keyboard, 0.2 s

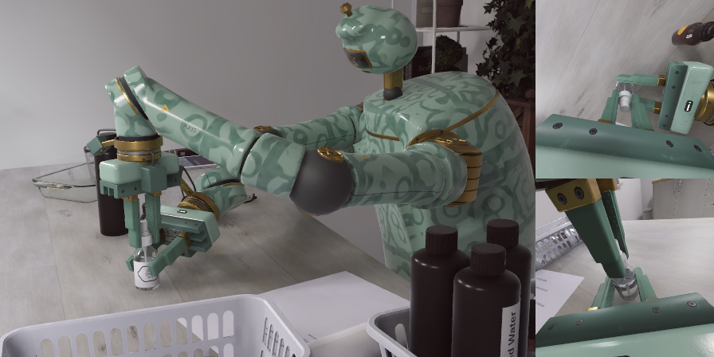R -197 377 1031, -52 33 -79, -83 1 55, 34. L -195 335 1033, -1 100 -1, 72 2 69, 21. Camera 415, -1 24 97, 100 3 0

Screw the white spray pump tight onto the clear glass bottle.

R> x10 L> x6
